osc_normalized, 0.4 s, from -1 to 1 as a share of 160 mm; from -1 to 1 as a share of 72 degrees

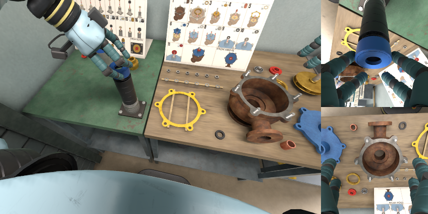R 402 -299 1120, 0 0 -100, 0 100 0, 112, tips 19 -66 131, 19 66 131, -19 66 131, -19 -66 131. L 379 175 1051, 24 -44 -87, 87 50 0, 49, tips 19 31 131, 19 -34 132, -19 -19 129, -19 19 129. Base. Camera 120 14 1287, 52 11 -85, 21 -98 0

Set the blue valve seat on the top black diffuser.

[0.000, 0.000, 0.000, 0.000, 0.000, 0.000, -1.00, 0.000, 0.000, 0.000, 0.000, 0.000, 0.000, 0.000, 0.000, 0.000, 0.000, 0.000, 0.000, -0.001, 0.002, -0.054, 0.000, 0.000, 0.000, 0.39, 0.000, 0.000, 0.000, 0.000, 0.000, 0.000, 0.000, 0.000, 0.000, 0.000, 0.000, 0.000, 0.000, 0.000, 0.000]
